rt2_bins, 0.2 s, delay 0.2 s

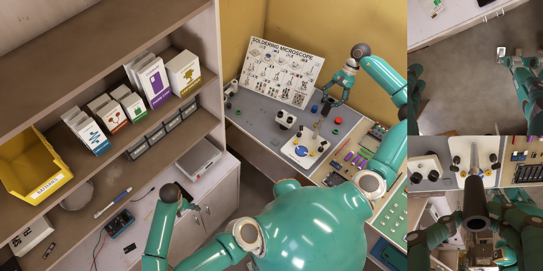R 440 -354 314, -17 40 -90, -91 -41 -1, 25, tips 0 -21 145, 12 21 147, -12 19 146. L 223 421 204, 0 0 -100, 0 -100 0, 126, tips 0 75 145, 12 -74 147, -12 -74 147. Base. Camera -186 354 1350, 54 -10 -84, -32 -94 -9

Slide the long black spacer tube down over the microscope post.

0 128 128 127 128 129 129 234 128 128 128 128 128 128 128 128 128 128 128 128 128 128 128 0 128 128 128 128 128 128 128 128 128 128 128 128
